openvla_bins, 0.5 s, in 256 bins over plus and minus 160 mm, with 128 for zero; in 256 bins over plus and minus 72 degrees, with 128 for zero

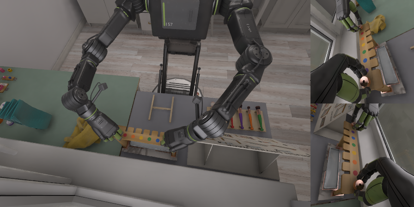R -168 124 698, 8 49 87, 77 52 -37, 23, tips 15 27 125, 24 64 126, 6 64 126, -10 40 66, -22 39 59. L 77 153 658, 9 48 87, 99 -12 -3, 29, tips 15 -25 124, 24 -68 125, 6 -69 125, -10 -43 56, -22 -41 51. Base. Camera 871, -8 -49 -87

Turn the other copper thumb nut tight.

129 128 128 133 158 179 14 129 132 127 128 127 128 128 126 127 128 128 124 129 129 124 128 127 129 122 95 68 89 128 128 128 128 128 128 128 128 128 128 128 133 128 129 132 128 128 128
